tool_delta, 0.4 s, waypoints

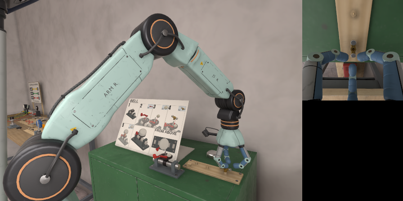R 270 344 599, 0 100 0, 93 0 36, 22, tips 0 -18 132, 17 10 132, -16 9 132. Base. Camera 387, -1 13 99, 100 7 0

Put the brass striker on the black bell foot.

R501500521500500501499i500500500m500500500 B500500500
